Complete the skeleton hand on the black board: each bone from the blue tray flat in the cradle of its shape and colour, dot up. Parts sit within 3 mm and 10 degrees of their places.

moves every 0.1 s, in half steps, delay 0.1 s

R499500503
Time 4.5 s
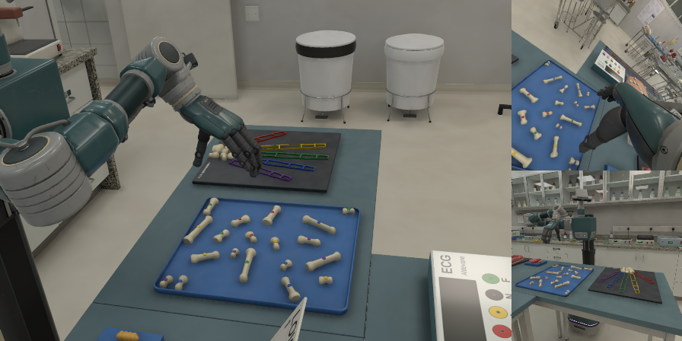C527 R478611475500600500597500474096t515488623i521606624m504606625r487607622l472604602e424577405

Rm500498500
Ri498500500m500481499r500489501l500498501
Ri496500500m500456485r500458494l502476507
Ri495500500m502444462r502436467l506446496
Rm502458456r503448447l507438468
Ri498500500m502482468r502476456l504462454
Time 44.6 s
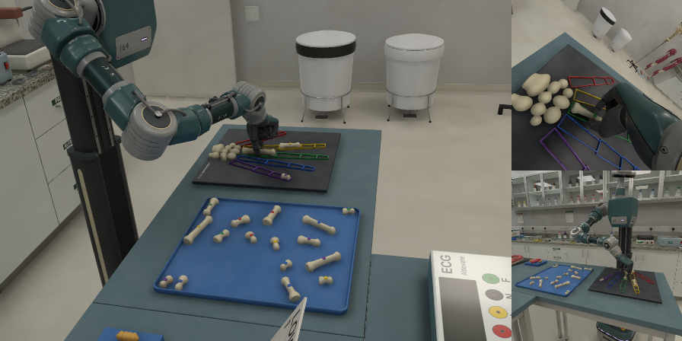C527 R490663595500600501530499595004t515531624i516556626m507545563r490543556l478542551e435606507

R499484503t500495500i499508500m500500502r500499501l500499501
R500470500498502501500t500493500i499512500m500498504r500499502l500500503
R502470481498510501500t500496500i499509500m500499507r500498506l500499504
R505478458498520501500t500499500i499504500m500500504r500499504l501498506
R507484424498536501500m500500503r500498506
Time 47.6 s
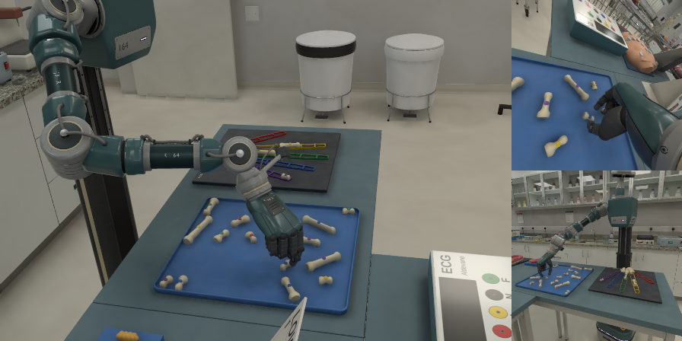C527 R503661468499600501567501426015t515526624i515568625m506544574r490540566l479539560e403602483

R498526505499496498500t500504500i500494500
R498526505
R499514503t500504500i501494500
R499506503t500503500i501494500
Rt500503500i501494500
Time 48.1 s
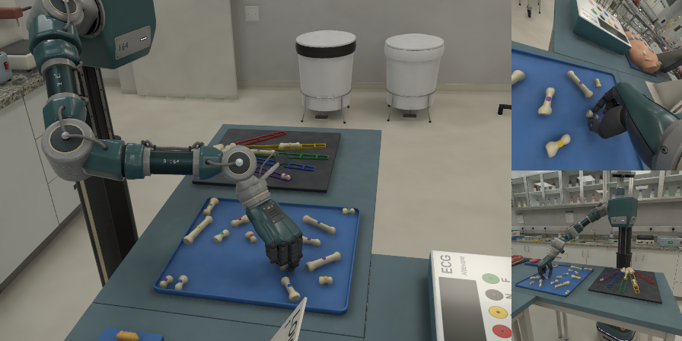C527 R503665468500600500569500427008t515530624i515562626m506544574r490540566l479539560e403604484

Rt500503500i501493499
R500504504501500502500t500503500i501493499
Rt500504501i501494500
Rt500499500i500498500
Rt500504498i500496498m500500499r500500499l500501499
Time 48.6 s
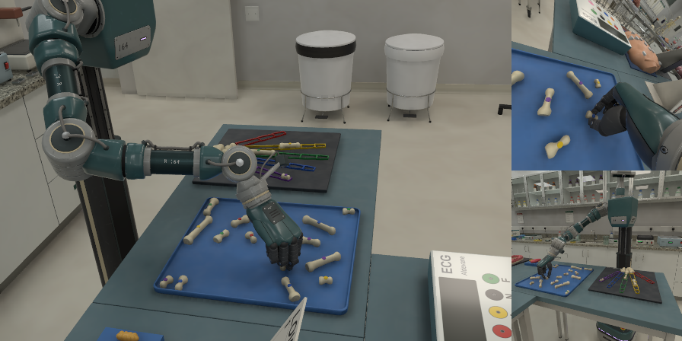C527 R503665468500600500569500427001t515533625i516555626m506544574r490540566l479539560e403604484

Rt501507497i501495497m501500497r500500497l500500497
Rt501507498i501497498l501500497
R497500503t501508498m500500497r500500497l501500497
R497486503t501506499m500500497r500500497l501500497
R499470507500498500500e499486487
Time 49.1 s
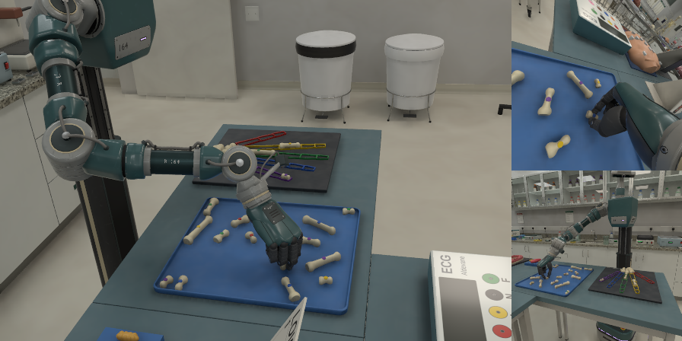C527 R503665468500600501569501427000t515534624i517555626m506544571r490540563l479539556e403604484

R504460522499488498500i501494498m500500497r500500497l500500498e496482486
R506464546497476499500e495486489
R513468582499458498500m500500497r500501498l500501499
R519474608500444500500
R522482624500436500500
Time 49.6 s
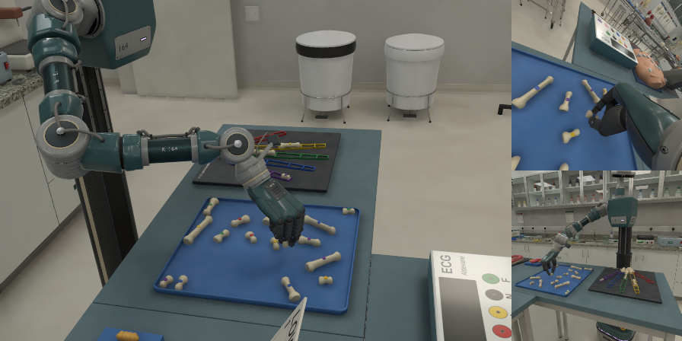C527 R505657479501600500583499444000t515535624i517555626m506544567r490540559l479540554e402601482

R523488631500432500500m500500498r499501499l500501499
R523494631502430499500e531494506
R524496630502430499500e542492509
R523498631502430499500e549492515
R523498632502430499500
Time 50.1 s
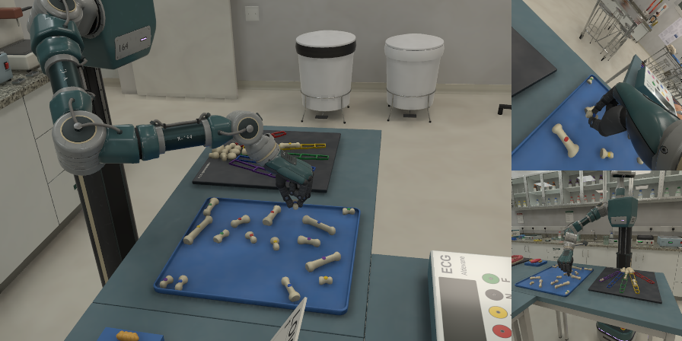C527 R511655509500600500600500495000t515535624i517555626m506544565r490541558l478541553e408600483

R523498631500430500500
R524498630500430500500
R524498630502430499500
R522502629502432499500
R520504625502434499500
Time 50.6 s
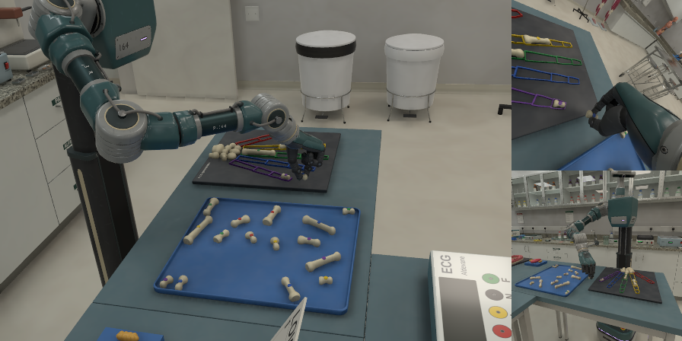C527 R518655542500600500583500555000t515535624i517555626m506544565r490541558l478541553e425599492

R520502616500438500500
R515504590500452500500
R511504561499466498500
R503510530
R501514511502494499500
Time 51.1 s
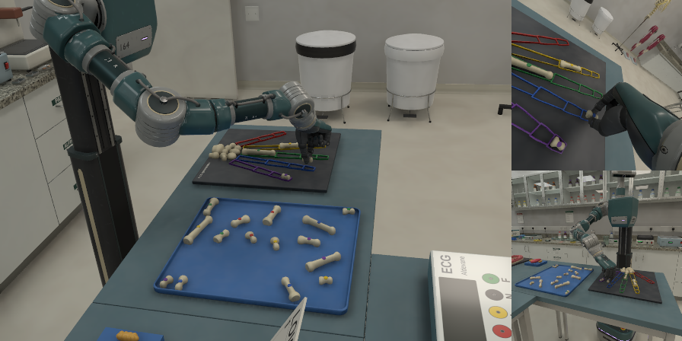C527 R523657568500600500547500588000t515535624i517555626m506544565r490541558l478541553e442599508

hold
R498504501
hold
hold
R502504504
R503508503
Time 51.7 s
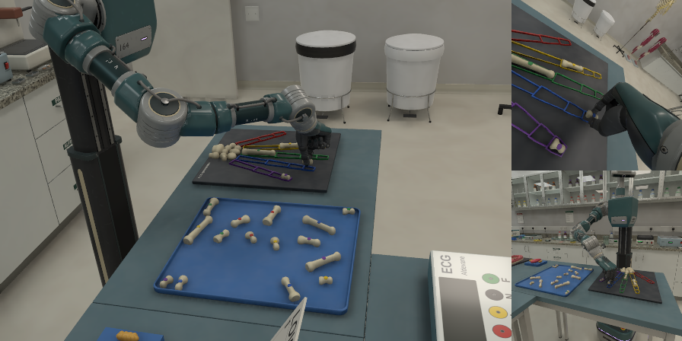C527 R523659569500600501546499589000t515535624i517555626m506544565r490541558l478541553e442600510

R502514504
R501516502
R499514503
R499510503
hold
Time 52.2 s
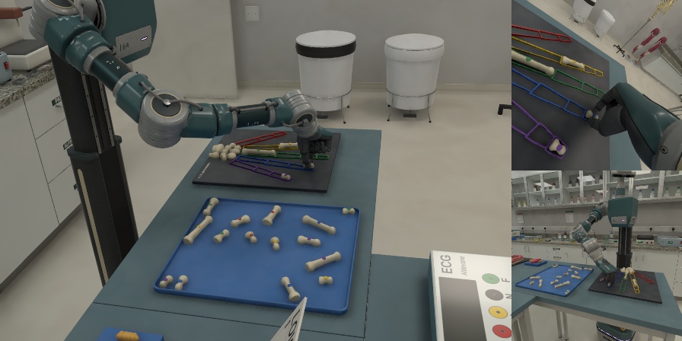C527 R524662569500600501546499589000t515535624i517555626m506544565r490541558l478541553e442601512

hold
hold
Rt501502499i500497499
Rt500499500i500499500
Ri500501500
Rt500499500i500502500
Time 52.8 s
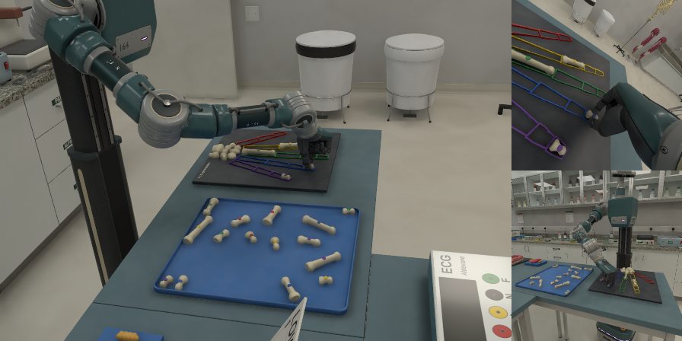C527 R524662569500600501546499589000t515534624i517555626m506544565r490541558l478541553e442602512

Rt500498500i500503500
R499498503t500497500i500504500
R499484503t500497500i499505500
R496470500497498499500t500499500i499505500e505482487
R483468488497490499500t500501500i499505500m500499503r500500502l500499502e497480475
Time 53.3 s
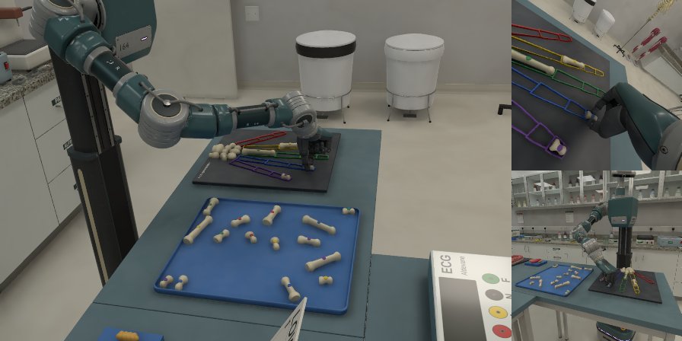C527 R524662569500600501546499589006t515530624i517558625m506544565r490541558l478541553e442601511

R466478469497478499500i499503500m500499505l500499504
R439486444498462501500m500500504r500499506
R418488423500448500500m500500502l500500503
R405492409501438502500m500500502r500500505
R402494406501434502500m500500502r500500502l501500502
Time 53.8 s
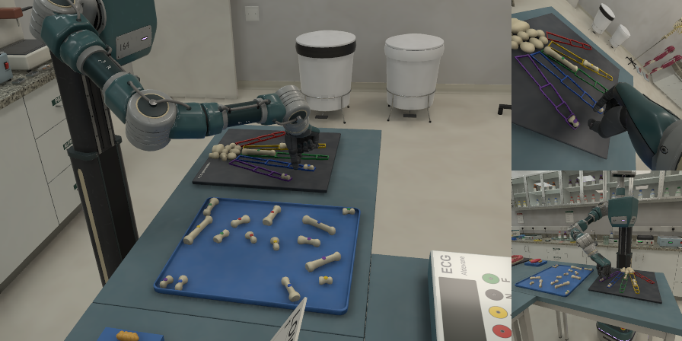C527 R513656558501600499523501597007t515531624i515563625m507543569r490540563l478540557e436598501

R400496407501434502500m500500502e455482446
R400498407501434502500m500500502r500500501
R401500405501434502500m500500502l500499501
R399500405499434503500m500500502
R399502405498434501500m500500502
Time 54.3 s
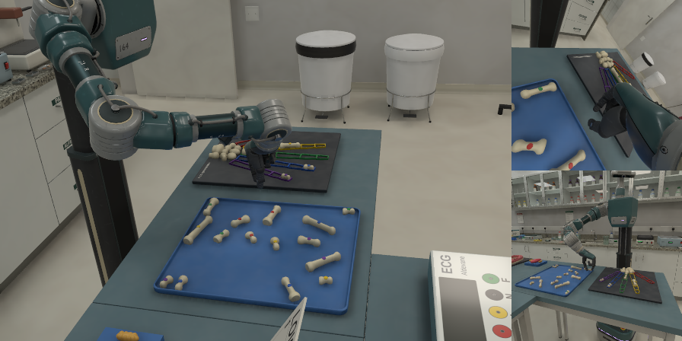C527 R487655534502600500465500594007t515531624i515563625m507543572r490540566l479540559e423595487

R400504407498434501500m500501502e451474461
R404508410499436503500e451474465
R411510416499442503500e453476469
R431512435499454503500
R453512455499468503500
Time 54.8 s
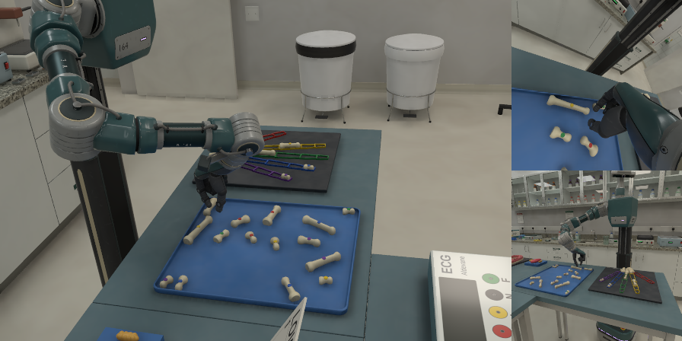C527 R462657510501600501421501561007t515531624i515563625m507544574r490540566l478539559e409589477

R477516480498484501500
R491518495
hold
hold
hold
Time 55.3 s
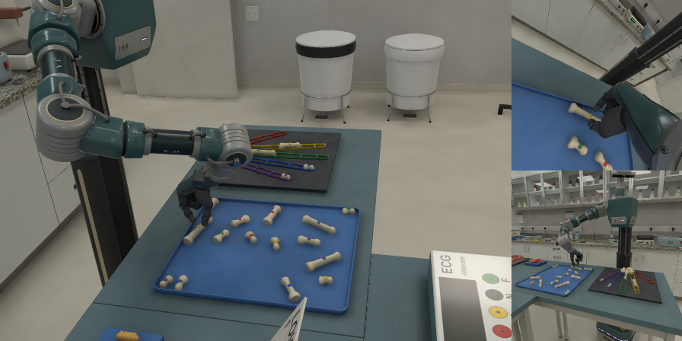C527 R456660504501600500413501549007t515531624i515563625m507544574r490540566l478539559e405588476

R499514503
R500526504500498500500
R500528504
R502518504
hold
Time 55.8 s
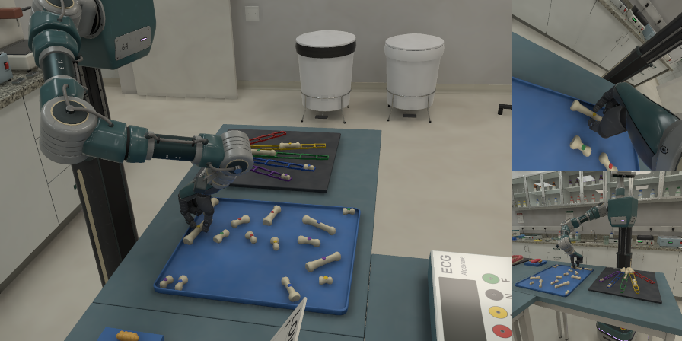C527 R456664504501600500412500548007t515531624i515563625m507544574r490540566l478539559e406590477

hold
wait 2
Rt500502500i500498500
Rt500505500i500496500
hold
Rt500504500i501496500
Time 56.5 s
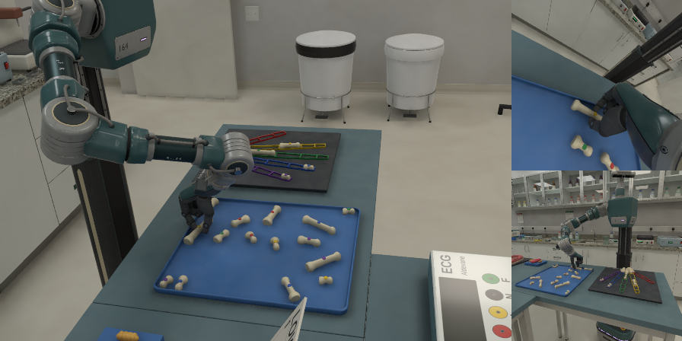C527 R456665504501600500412501548005t515533624i515561625m507544574r490540566l478539559e406591477

Rt500502499i500497499r500500499
Rt501506498i501493498m500500497r500500497l501500498
Rt501509497i501491497
Rm500500497r500500497l501501497
Rt501509497m500500497r500500497
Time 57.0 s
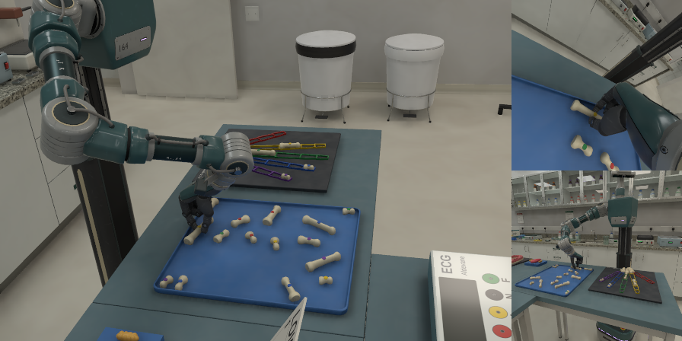C527 R456665504501600500412501548001t515535624i516558625m507544572r490540564l479539558e406591477

R499496503m500500497l501501498
R499482503i501491497m500500497r500500497l500500498
R501468506m500500497l500500498
R506464523501506502500
R513468547499514503500m500500497r500501497l500501498
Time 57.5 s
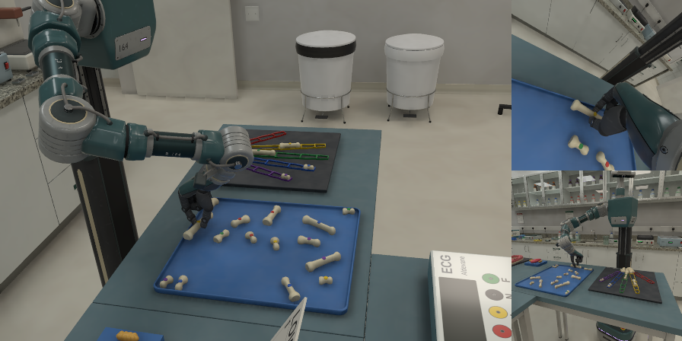C527 R456661505501600500413501549001t515536624i516558625m507544567r490540560l479540554e406589477

R526472581499526503500
R536476607500536500500m500500497l500501498e533512518
R540484625500540500500
R541490628500542500500m500501498r500501499l500501498
R540496631500544500500
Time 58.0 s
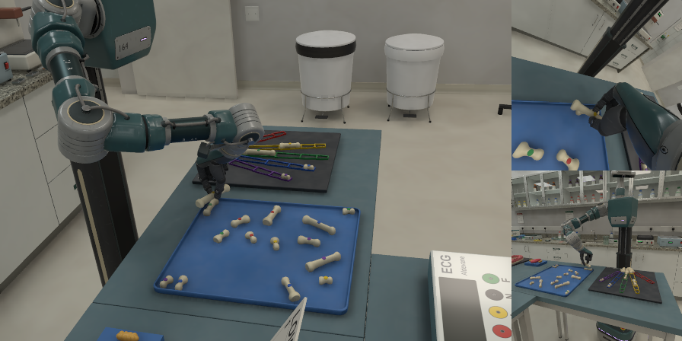C527 R463656525500600500426500568001t515536624i516558625m507544564r490541557l478541552e413592480

R542498630502544499500
R543500632502544499500r500501499e542528544
R543498632501544497500e544524548
R543498632499542498500e544526552
R540500631500542500500e544528557
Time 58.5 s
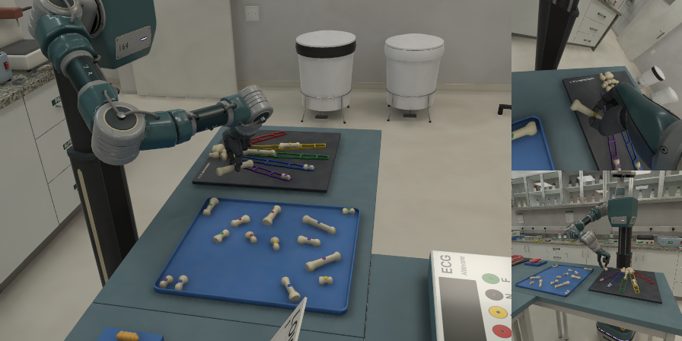C527 R476655561499600500461500592001t515536624i516558625m507545563r490542556l478542550e424599491

R542502630502544499500e544526563
R544502629501544497500
R542504626499542498500
R538506617499538498500
R529506592501530497500
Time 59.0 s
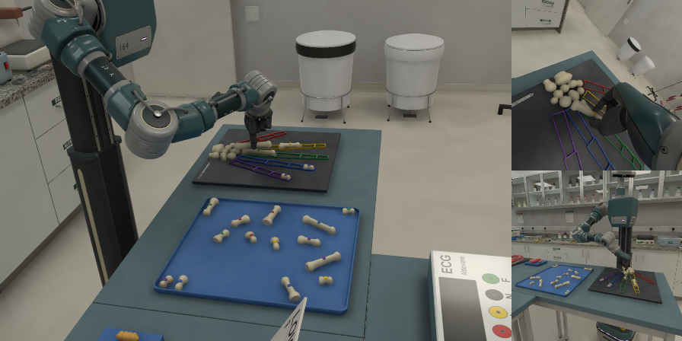C527 R488656594499600500497500600001t515536624i516558625m507545563r490543556l478542550e436606508

R519506561501522497500
R510510531
R502516510499504498500
hold
R498504501
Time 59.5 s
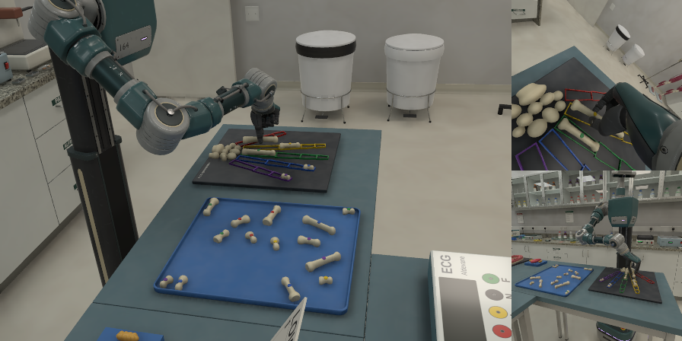C527 R491658605499600500510500599001t515536624i516558625m507545563r490543556l478542550e440609518

hold
hold
R498506501499498494500
R498510501500496491500
R497516499
R498518501
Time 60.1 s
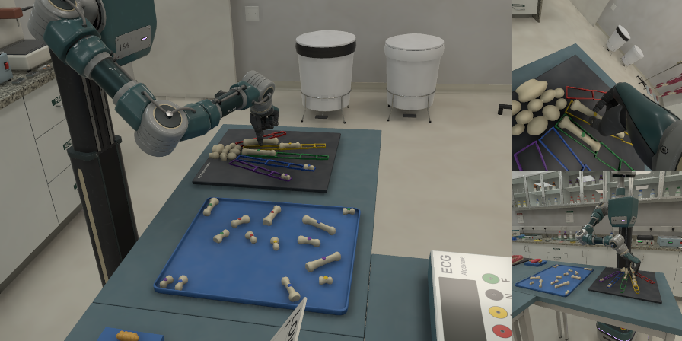C527 R492660605504600500509499600001t515536624i516558625m507545563r490543556l478542550e439610518

R498516501499500498500
R499510503
hold
hold
R499500503
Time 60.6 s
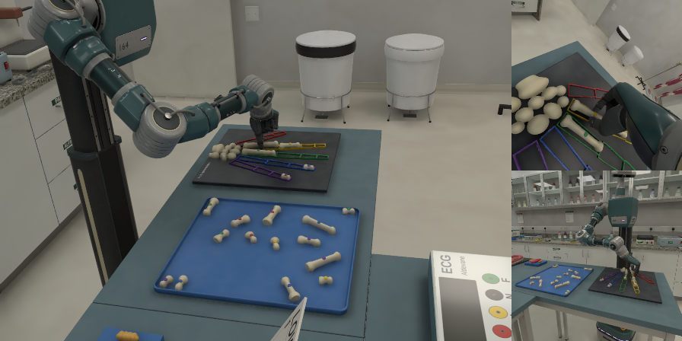C527 R491662605505600500508499600001t515535624i516558625m507545563r490543556l478542550e438611518

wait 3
R498502501t500508498i501493498
R498504501t500503499i500497499
Rt500499500i500501500
Rt500499500
Rt501499500i500502500
R498500501
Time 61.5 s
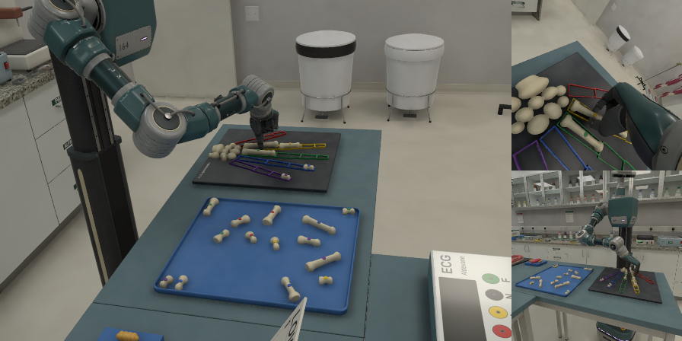C527 R491662605505600500508499600003t515534624i516558625m507545563r490543556l478542550e438611518

R498486501
R497472499i500502500
R495470485500510504500m500500502r500499501l500499501
R485480463500526509500t499499500i499502500m500501504r500497503l501497503
R474488433500546509500m499500505r500498506l500499504
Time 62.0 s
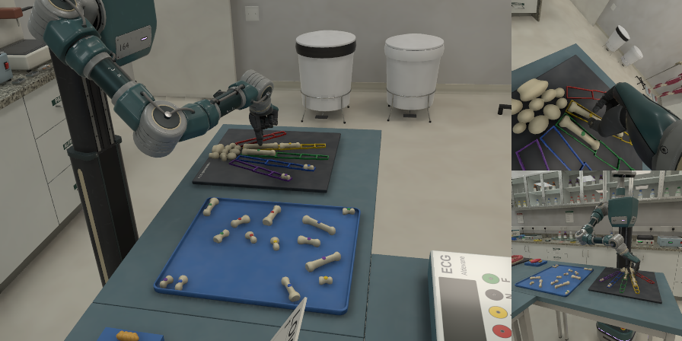C527 R491658603503600500511500599005t516533624i516560625m507545563r490542556l478542551e438609516

R463490409500562504500t499498500m499498507l501498504
R458492394500572500500r500500503l501499505
R456494390500576500500r500500502
R456498390500576500500m500500502r500500502l500500503
R456502390498576501500m500500502r500500502
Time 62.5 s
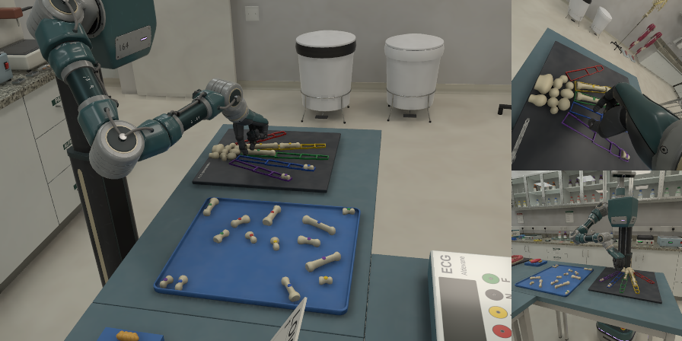C527 R482656580500600500561500579006t515531624i515562625m506543571r490540562l479539557e416612498

R458502389499576503500m500500502r500500502
R458502389499576503500r500500502l500500501
R458504389498578501500m500501501
R456506390498576501500
R458510394498574501500
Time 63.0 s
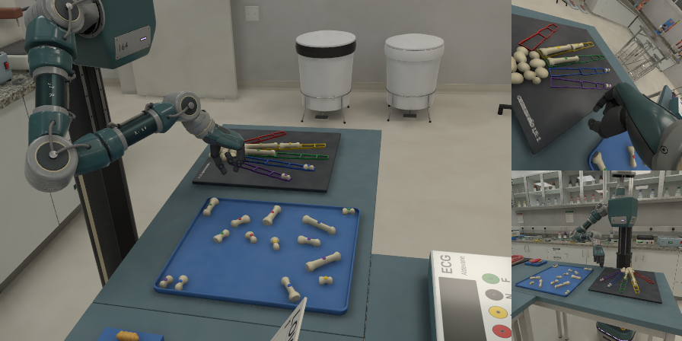C527 R470656551500600501597500523006t515531624i515562625m506543574r490540565l478539559e385613489

R461512401498568501500
R472516425498554501500e452488496
R481518449498536501500
R491520476499518503500
R495518494
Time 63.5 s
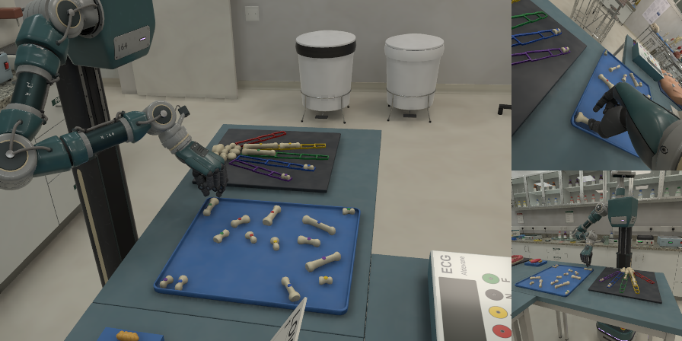C527 R462658528501600501596499471007t515531624i515562625m506544574r490540566l478539559e369610488

R499512503498502501500
hold
hold
hold
R499502503
R499506503
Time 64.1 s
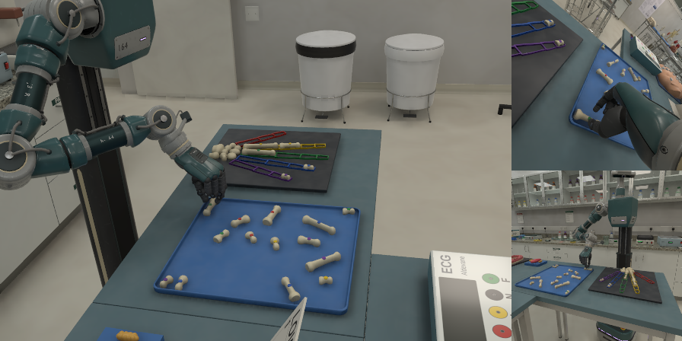C527 R461661527500600500595500468007t515531624i515562625m506544574r490540566l478539559e368611489

R500510504
R500512504500498500500
R499512503
R499510503
R503508501
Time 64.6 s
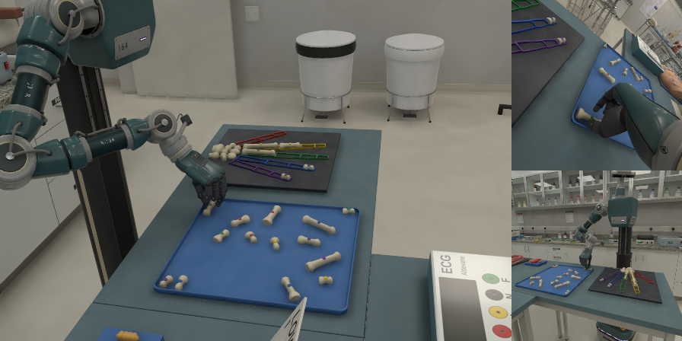C527 R461663527500600500595500469007t515531624i515562625m506544574r490540566l478539559e368611489

R505506502
R503504501
R499504503
R497504503
R497504503
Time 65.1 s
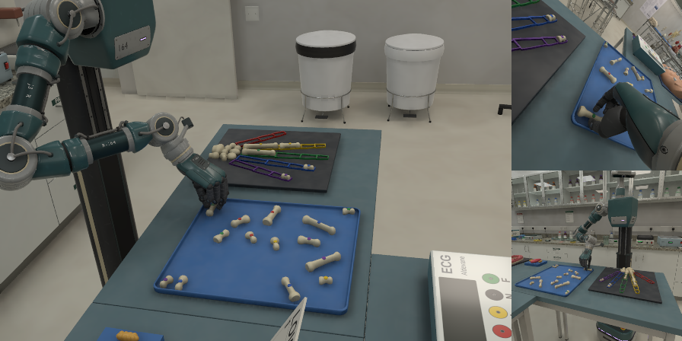C527 R462665527500600500595500469007t515531624i515562625m506544574r490540566l478539559e368612490

hold
hold
R499498503t500502500
Rt501506499i501495499m500500498r500500498l500501499
Rt501508498i501493498m500500497r500500497l501500497
Rt501507498i501493498m500500497l501501497
